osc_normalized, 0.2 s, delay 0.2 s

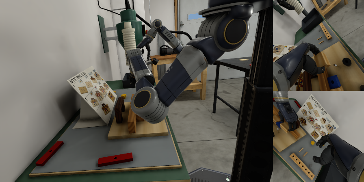R 502 -219 296, 0 1 -100, 77 64 0, 42, tips 15 18 124, 23 75 125, 6 75 125, -10 40 66, -22 39 60. L 454 9 144, 0 0 -100, -44 90 0, 52, tips 15 -11 124, 24 -79 125, 7 -78 126, -10 -42 56, -22 -42 51. Base. Camera 131 722 417, 41 -85 -33, -91 -40 -11

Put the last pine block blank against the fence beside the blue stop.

[0.000, 0.000, 0.000, 0.000, 0.000, 0.000, 0.12, 0.000, 0.000, 0.000, 0.000, 0.000, 0.000, 0.000, 0.000, 0.000, 0.000, 0.000, 0.000, 0.000, 0.000, 0.000, -0.003, -0.002, -0.127, 0.001, 0.006, -0.021, 0.22, 0.000, 0.000, 0.000, 0.000, 0.000, 0.000, 0.000, 0.000, 0.000, 0.000, 0.000, 0.000, 0.000, 0.000, 0.000, 0.000, 0.000, 0.000]
